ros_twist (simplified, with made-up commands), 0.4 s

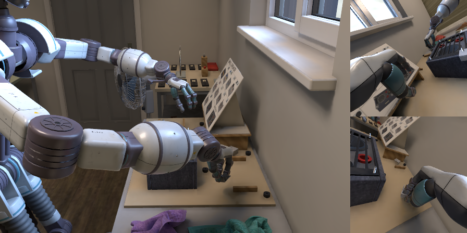R 790 -141 944, 7 17 -98, 64 75 18, 0, tips 21 48 153, 34 66 154, 9 68 154. L 680 356 1033, 32 -35 -88, -58 67 -47, 58, tips 22 -18 153, 34 -97 155, 9 -97 155. Base. Camera 657 -1186 1588, -2 93 -37, 100 1 -3

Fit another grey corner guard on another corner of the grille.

right_twist: {linear: {x: 0.072, y: 0.091, z: 0.013}, angular: {x: -0.33, y: -1.07, z: 0.62}}
right_gripper: {position: 0.000}
right_thumb: {thumb_x: 0.000, thumb_y: 0.011, thumb_z: -0.004}
right_index: {index_x: -0.003, index_y: -0.003, index_z: 0.000}
right_middle: {middle_x: -0.002, middle_y: -0.006, middle_z: -0.004}
left_twist: {linear: {x: 0.000, y: 0.000, z: 0.000}, angular: {x: 0.00, y: 0.00, z: 0.00}}
left_gripper: {position: 0.058}
left_thumb: {thumb_x: 0.000, thumb_y: 0.000, thumb_z: 0.000}
left_index: {index_x: 0.000, index_y: 0.000, index_z: 0.000}
left_middle: {middle_x: 0.000, middle_y: 0.000, middle_z: 0.000}
cmd_vel: {linear: {x: 0.000, y: 0.000}, angular: {z: 0.000}}
